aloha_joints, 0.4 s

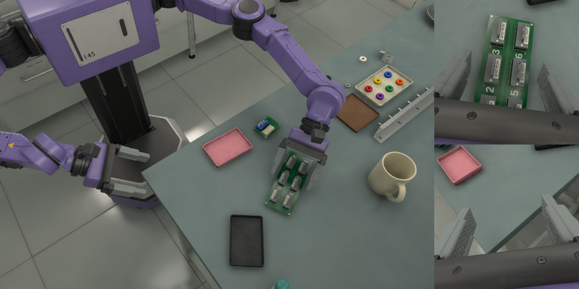R joints 98 63 80 113 101 31 -28, 558 -102 83, 45 74 -50, 85 -52 0, 85. L joints 91 29 84 36 114 75 -86, 744 222 34, 34 -62 -71, -88 -48 0, 86. Torso joints 640. Camera 954 -143 767, -45 30 -84, 54 84 0
[1.583, 0.509, 1.466, 0.631, 1.990, 1.302, -1.499, 0.92, 1.709, 1.104, 1.393, 1.980, 1.764, 0.545, -0.486, 0.91, 0.640]

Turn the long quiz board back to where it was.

[1.710, 0.721, 1.446, 0.946, 1.941, 1.307, -1.355, 0.92, 1.710, 1.104, 1.392, 1.981, 1.762, 0.545, -0.483, 0.91, 0.640]
